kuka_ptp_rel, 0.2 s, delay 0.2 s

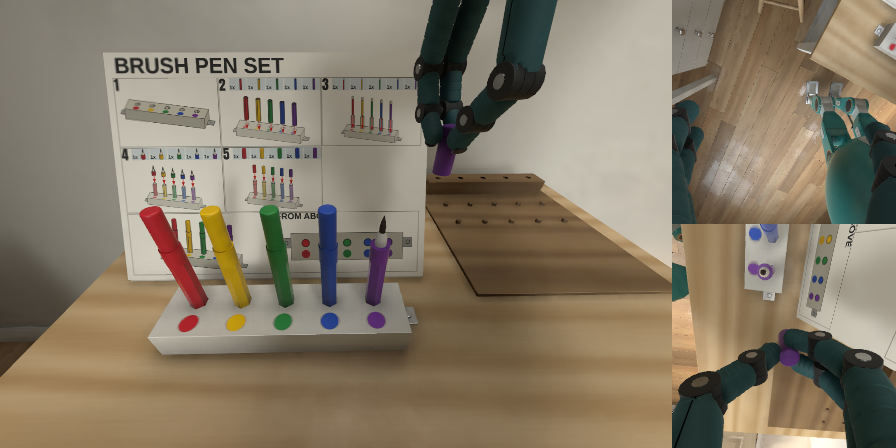R joints 82 74 -63 131 97 -90 88, 337 -207 220, 1 -1 -100, 97 -22 1, 3, tips 0 -10 145, 12 8 146, -12 13 146. L joints 6 129 22 108 -47 94 -60, 313 357 418, 0 0 -100, 0 -100 0, 126, tips 0 75 145, 12 -74 147, -12 -74 147. Torso joints 485. Base. Head -24 37. Camera 188 -36 277, 73 -33 -60, -41 -91 0

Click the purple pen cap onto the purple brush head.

R: PTP_REL {A1 -0.48, A2 -2.62, A3 -1.20, A4 -0.40, A5 -1.90, A6 0.43, A7 2.00}
R: GRIP(0.0)
L: PTP_REL {A1 -0.05, A2 0.00, A3 0.00, A4 -0.05, A5 -0.01, A6 -0.01, A7 -0.05}
